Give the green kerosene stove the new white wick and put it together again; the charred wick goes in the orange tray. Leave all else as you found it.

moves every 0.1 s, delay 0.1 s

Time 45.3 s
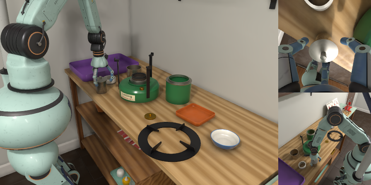C527 R442630553500600501566500425097t500443647i549528646m452528647e429488518

R500448500
R500447500
R501447500
R505448499500501500500
R513450498502504499500
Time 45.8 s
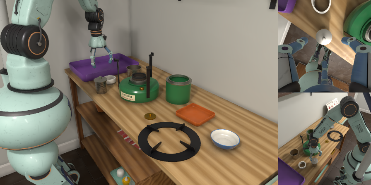C527 R442601553500600501566500425100t500442647i550529646m450529647e421472501

R522455495504506497500
R534466493506509495500
R544479491508511494500
R549493490509513494500
R550503490509513493500
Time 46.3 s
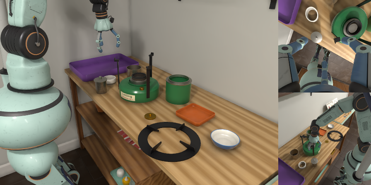C527 R457580551507599510556505417100t500442647i550529646m450529647e418464485

R550510490510513493500
R549513490510513493500
R549514490510513493500
R547514491509513493500
R539512492508511493500
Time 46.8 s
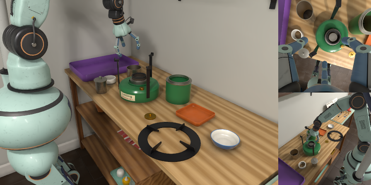C527 R485584546522594525535516408100t500442647i550529646m450529647e427466484

R529510494506508495500
R515506496503504497500
hold
hold
R500500500
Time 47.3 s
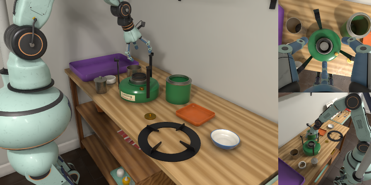C527 R498588544532590529525522406100t500442647i550529646m450529647e433469485

R501502500499500501500
R501513501496500505500
R501526501492500509500
R501532501489500512500
R501534501488499513500
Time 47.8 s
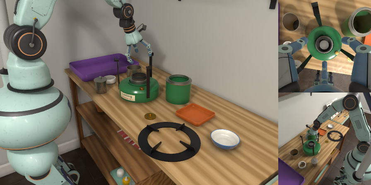C527 R498594543526594524523518404100t500442647i550529646m450529647e437473489

R502534501489499512500
R502533501489499512500
R501532501491500510500
R500532501493500507500t500505500i495497500m504498500
R500526500496500504500
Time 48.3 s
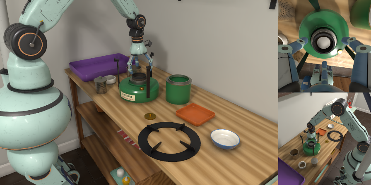C527 R498612543503600503522502403100t500442647i550529646m450529647e450488501

R500518500m504498500
R500509500i496498500m504498500
Rt500501500i499500500m501499500
Ri495497500m505497500
Rt500503500
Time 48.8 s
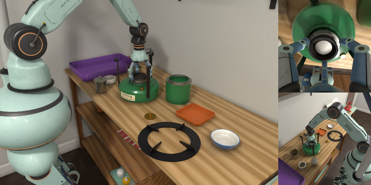C527 R498621543500600500522500402089t500447647i545526646m455526647e454495504

Rt500512500i489494500m510494500
Rt500512500i491494500m510494500
Rt500507500i496497500m501500500
Rt500502499i497498499m504497499
Rt500507499i491494499m510494498
Rt500511498i485491497m516490497
Rt500512498
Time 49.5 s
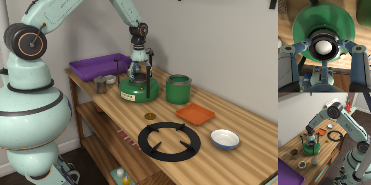C527 R498621543500600500522500402075t500453647i538522646m461523647e454495504

Rm515491497
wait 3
R500491500
R500481500
R500473500
R500468500
R500459500
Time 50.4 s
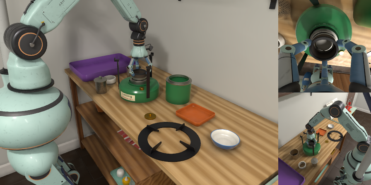C527 R498614543500600500522500402074t500453647i538522646m461523647e451491502

R500451500
R502448498
R505449495500501500500
R515456485500505500500
R525467476500508501500
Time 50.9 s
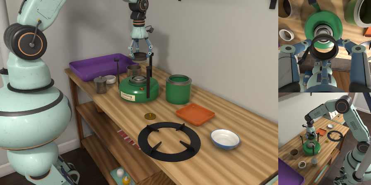C527 R499591543500600500522500402074t500453647i538522646m461523647e443479494

R532484469499510501500
R537497465499511500500
R537507464500511500500
R537512464500511500500
R537514464500512500500
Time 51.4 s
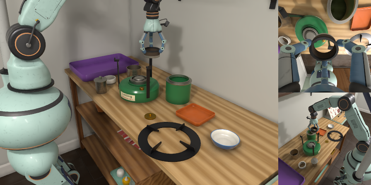C527 R516581526499600500503500400074t500453647i538522646m461523647e449479487

R537515464499512499500
R536515465499511499500
R536516465500511499500
R536516465500511499500
R536516464500511499500
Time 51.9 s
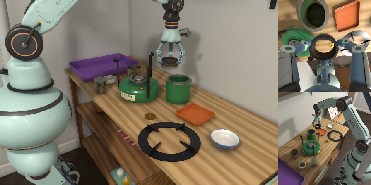C527 R536589507499600500482500402074t500453647i538522646m461523647e463489481

R536516465500511500500
R536518465499511500500
R533525468499510499500
R529532471500509499500
R522539478500507499500
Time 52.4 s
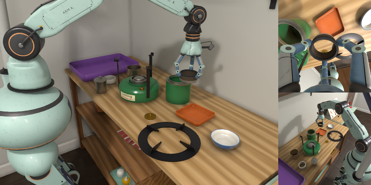C527 R556599488499600500462499408074t500453647i538522646m461523647e477506473

R515543486500505499500
R509541493
R504533498m514490497
R500519500
R500506500
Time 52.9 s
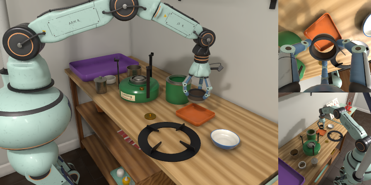C527 R564620481499600500455500411074t500453647i538522646m461523647e485523470

hold
hold
R500512502
R501525504
R501532504
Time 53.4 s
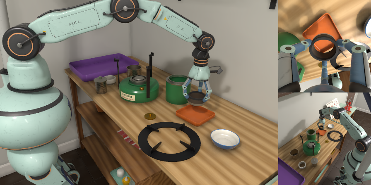C527 R564623481500600500455500411074t500453647i538522646m461522647e485525470

R500530502
R500527501
R500522500
R500517500
R500511500
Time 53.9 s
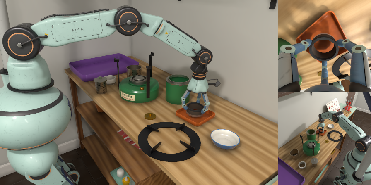C527 R564637482500600500455500411074t500453647i538522646m461522647e487536471

R500506500
R500502500
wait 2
Rt500506499i493496499m508495499
Rt500499500i500500501m501500500
Rt500498500i502501500m498501500
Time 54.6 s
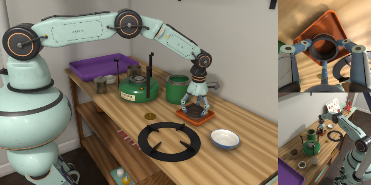C527 R564641482500600500455500411075t500453646i538522646m460522647e488538471

Rt500496500i503502500m497502500
Rt500492500i509505499m492504500
Ri509505500m493504500
Rt500497500i506503500m495503500
hold
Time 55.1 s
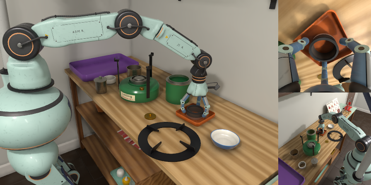C527 R564642482500600500455500411093t500444647i547527647m453527647e488539471

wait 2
R500483500t500497500i503502500m498502500
R500464500
R500452500
R499447500
R499446500m499500500
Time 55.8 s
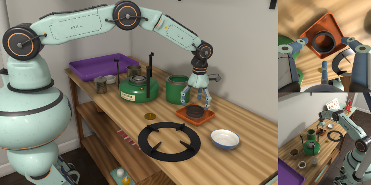C527 R564629482500600500455500411099t500442647i550529647m451529647e486529471

R498445501500499501500
R495447505500498500500
R490448510500497500500
R482454517501494500500
R475460523501492499500
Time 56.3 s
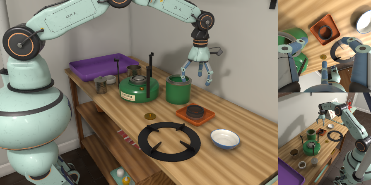C527 R561599485501600500457501410100t500442647i550529647m450529647e479510471

R468470529501490499500
R463480533502488499500
R461490536502488498500
R461495537502488498500
R460498537502487499500
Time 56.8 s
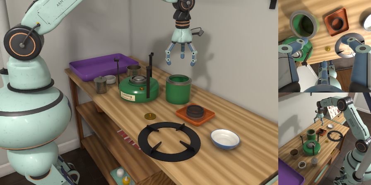C527 R544585501504600504476505403100t500442647i550529647m450529647e464489476

R460500537502487499500
R460500537502487498500
R459500537502487498500
R459500537502488498500
R460500537503488499500
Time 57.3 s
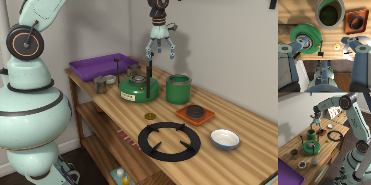C527 R524584519507599508498508400100t500442647i550529647m450529647e450478483

R461500536503487499500
R460500537502487498500
R460500537502487498500
R460500537502487498500
R460500537502488498500
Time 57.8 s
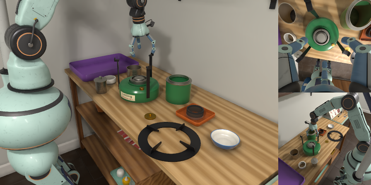C527 R499584541509599514525511404100t500442647i550529647m450529647e438473488

R459500537503488499500
R459500537503487499500
R460500537502487498500
R460501537502487498500
R460502536503487498500
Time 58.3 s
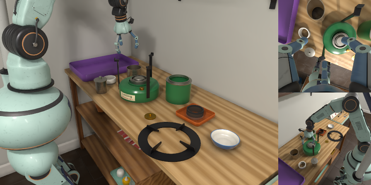C527 R477584561509598519547513413100t500442647i550529647m450529647e429471494

R461507536503488498500
R462513535502488499500
R465523532502489499500
R470532528502490499500
R477542521502492499500
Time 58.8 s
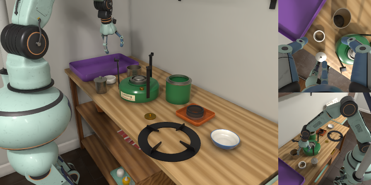C527 R456590580507597524566513426100t500442647i550529647m450529647e423475504

R484548514502495499500
R491551508501497500500
R496550504
R500543501
R501533499
